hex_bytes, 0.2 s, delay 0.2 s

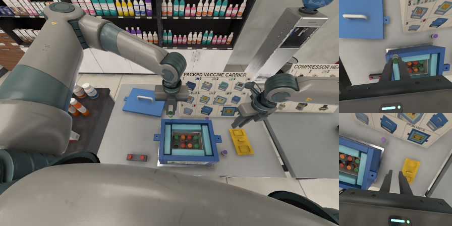R 340 515 250, 0 100 0, 99 0 15, 23. L 5 480 306, -2 100 1, 100 2 -2, 20. Base. Camera 694, 0 85 53, 100 0 0

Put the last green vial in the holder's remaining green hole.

800800800800800800D1264E8A499380C8007FAEAA800800800
